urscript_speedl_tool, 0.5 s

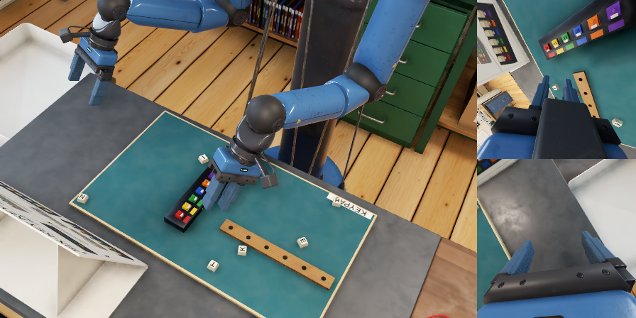R -323 920 997, -38 89 -27, -63 -3 78, 94. L 7 917 663, -39 87 -31, 83 48 28, 30. Base. Camera 1015, 4 76 65, 100 -6 0

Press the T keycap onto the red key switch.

speedl(in_tool([0.000, 0.000, 0.000, 0.00, 0.00, 0.00]), a=5) # right
rq_move(0) # right
speedl(in_tool([-0.142, -0.039, 0.076, -0.85, -0.03, -1.08]), a=5) # left
rq_move(174) # left
set_base([0.000, 0.000, 0.000])
